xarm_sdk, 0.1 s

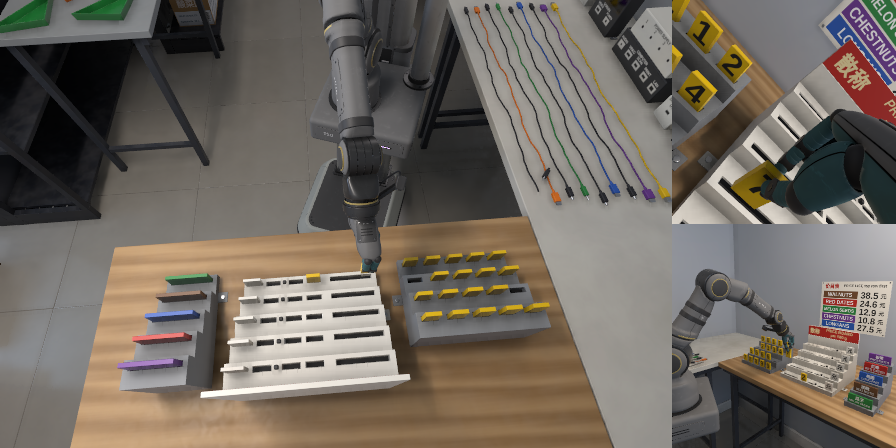R 566 166 968, 10 4 -99, 93 36 11, 0, tips 13 32 104, 13 48 105, 6 38 53. Base. Camera 822 185 1625, -43 -14 -89, -29 96 -1
arm.set_servo_cartesian([566.2, 166.1, 967.7, 173.8, -0.1, 111.4])
arm.set_gripper_position(0)
arm.move_thumb(13.0, 31.9, 104.2)
arm.move_index(13.4, 48.3, 105.0)
arm.move_middle(5.6, 37.9, 53.3)
base.move(0.0, 0.0, 0.0)

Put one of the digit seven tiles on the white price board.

arm.set_servo_cartesian([584.5, 100.6, 965.4, 174.1, -0.2, 110.9])
arm.move_thumb(13.8, 38.7, 102.0)
arm.move_index(14.4, 42.1, 102.6)
arm.move_middle(5.6, 38.0, 52.8)
base.move(0.0, 0.1, 0.0)
